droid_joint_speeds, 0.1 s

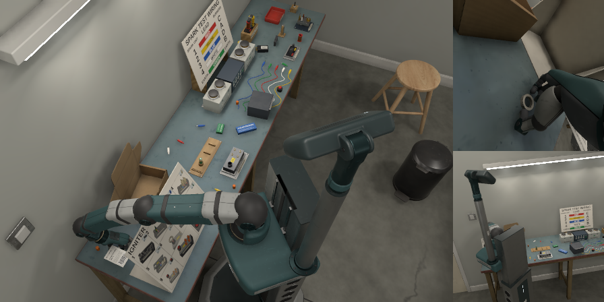R joints 26 97 35 85 165, 516 -231 -4, 6 14 -99, -97 25 -2, 26, tips 16 18 107, 17 76 106, 6 44 74. Torso joints 791. Base. Camera 303 504 1614, -18 -54 -82, -95 33 0

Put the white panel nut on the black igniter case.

[0.00, 0.02, -0.03, 0.02, 0.00, 0.79, 0.000, 0.025, 0.000, 0.000, -0.021, 0.000, 0.000, 0.000, 0.000, 0.000, 0.000, 0.000, 0.00]
